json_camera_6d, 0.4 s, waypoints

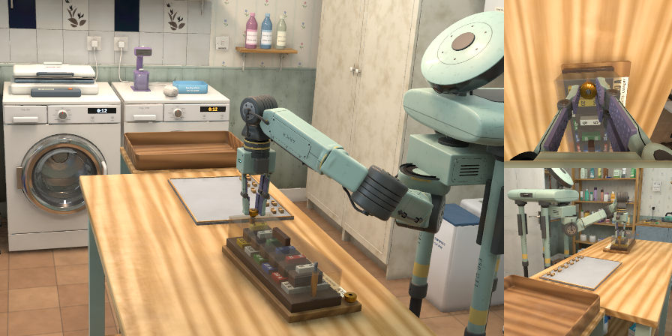R 3 96 1717, -6 96 28, 94 -5 35, 24. Base. Camera 708, 6 -96 -28
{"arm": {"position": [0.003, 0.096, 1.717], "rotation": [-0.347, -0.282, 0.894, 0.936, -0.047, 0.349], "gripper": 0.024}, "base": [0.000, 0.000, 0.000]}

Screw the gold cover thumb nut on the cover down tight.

{"arm": {"position": [0.003, 0.096, 1.720], "rotation": [0.499, -0.221, 0.838, 0.865, 0.180, -0.468], "gripper": 0.016}, "base": [0.000, 0.000, 0.000]}
